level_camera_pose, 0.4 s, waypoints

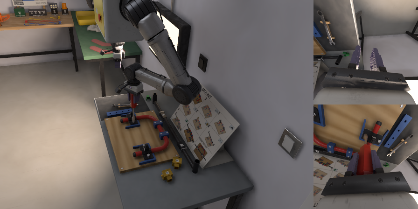R -82 787 1137, 0 100 0, -78 0 62, 29. L -218 786 1530, 0 100 0, -9 0 100, 28. Base. Camera 993, 3 58 81, 100 -6 0
R480697534500600500422500562029 L446697632500600500491500600028 B500500500

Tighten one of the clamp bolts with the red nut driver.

R480697534499600500411499546000 L445697632
